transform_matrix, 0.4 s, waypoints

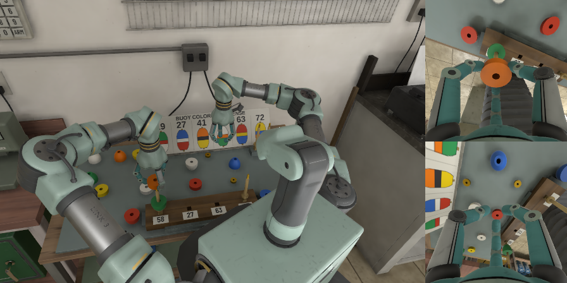R 540 -273 214, 0 1 -100, -87 49 0, 25, tips 0 -21 147, 18 10 147, -18 10 146. L 474 57 223, 0 0 -100, 45 -89 0, 48, tips 0 32 146, 28 -16 146, -28 -17 146. Base. Camera -112 277 890, 61 -48 -63, -59 -80 3
right matrix: -0.495 -0.869 0.001 0.540 -0.869 0.495 0.006 -0.273 -0.006 0.002 -1.000 0.214; gripper: 0.025; thumb: 0.000 -0.021 0.147; index: 0.018 0.010 0.147; middle: -0.018 0.010 0.146
left matrix: 0.892 0.452 -0.003 0.474 0.452 -0.892 0.001 0.057 -0.002 -0.003 -1.000 0.223; gripper: 0.048; thumb: 0.000 0.032 0.146; index: 0.028 -0.016 0.146; middle: -0.028 -0.017 0.146
base: 0.000 0.000 0.000

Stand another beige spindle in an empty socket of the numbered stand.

right matrix: -0.304 -0.953 0.003 0.538 -0.953 0.304 -0.001 -0.433 0.000 -0.003 -1.000 0.224; gripper: 0.026; middle: -0.018 0.011 0.147
left matrix: 0.892 0.452 -0.003 0.475 0.452 -0.892 0.000 0.057 -0.003 -0.002 -1.000 0.223; gripper: 0.033; thumb: 0.000 0.013 0.139; index: 0.002 -0.003 0.135; middle: -0.003 -0.003 0.135
